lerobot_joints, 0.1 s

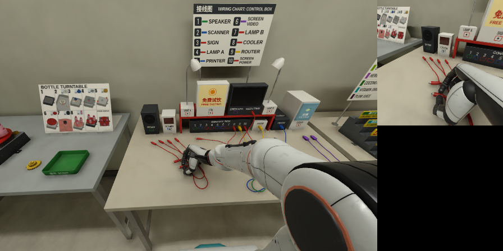R joints 1 -5 142 -89 -32 122, 499 156 0, -4 51 -86, 100 8 0, 0, tips 25 51 155, 26 78 156, 9 64 89, -14 60 80, -31 60 72. Torso joints 341. Base. Head -3 37. Camera 27 152 622, 80 -4 -60, -5 -100 0
{"j1.pos": 0.7, "j2.pos": -5.1, "j3.pos": 141.8, "j4.pos": -89.4, "j5.pos": -32.1, "j6.pos": 121.8, "grip.pos": 0, "thumb_x.pos": 24.8, "thumb_y.pos": 51.4, "thumb_z.pos": 154.8, "index_x.pos": 26.1, "index_y.pos": 78.3, "index_z.pos": 156.3, "middle_x.pos": 9.4, "middle_y.pos": 64.2, "middle_z.pos": 89.2, "ring_x.pos": -13.9, "ring_y.pos": 60.2, "ring_z.pos": 79.9, "little_x.pos": -31.2, "little_y.pos": 59.7, "little_z.pos": 72.5, "t1.pos": 340.8, "forward.pos": 0.0, "left.pos": 0.0, "turn_left.pos": 0.0, "pan.pos": -2.9, "tilt.pos": 36.9}

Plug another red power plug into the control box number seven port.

{"j1.pos": 0.7, "j2.pos": -5.0, "j3.pos": 141.9, "j4.pos": -89.3, "j5.pos": -32.1, "j6.pos": 121.8, "grip.pos": 0, "thumb_x.pos": 25.0, "thumb_y.pos": 58.5, "thumb_z.pos": 152.0, "index_x.pos": 27.7, "index_y.pos": 72.2, "index_z.pos": 153.4, "middle_x.pos": 9.4, "middle_y.pos": 64.4, "middle_z.pos": 89.3, "ring_x.pos": -14.1, "ring_y.pos": 60.6, "ring_z.pos": 79.8, "little_x.pos": -30.6, "little_y.pos": 59.7, "little_z.pos": 72.3, "t1.pos": 340.7, "forward.pos": 0.0, "left.pos": 0.0, "turn_left.pos": 0.0, "pan.pos": -2.9, "tilt.pos": 36.9}
